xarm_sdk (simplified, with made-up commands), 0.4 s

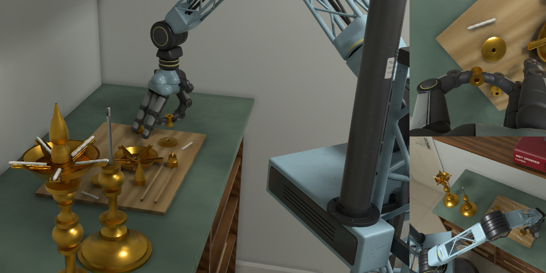R 778 212 58, 1 1 -100, -27 96 0, 13, tips 0 -21 157, 30 105 172, 0 15 159, -30 102 174. Base. Camera -689 796 756, 81 -39 -43, -42 -91 3
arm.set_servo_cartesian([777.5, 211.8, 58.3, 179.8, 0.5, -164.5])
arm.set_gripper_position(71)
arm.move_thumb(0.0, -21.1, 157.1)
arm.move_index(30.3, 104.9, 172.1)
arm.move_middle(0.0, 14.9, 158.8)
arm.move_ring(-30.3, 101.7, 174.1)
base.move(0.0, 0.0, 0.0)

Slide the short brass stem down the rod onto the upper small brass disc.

arm.set_servo_cartesian([713.5, 257.3, 110.4, 179.9, 0.3, -164.5])
arm.set_gripper_position(0)
arm.move_thumb(0.0, -8.0, 150.0)
arm.move_index(30.3, 105.0, 172.0)
arm.move_middle(0.0, -5.2, 147.6)
arm.move_ring(-30.3, 106.7, 170.3)
base.move(0.1, 0.0, 0.0)
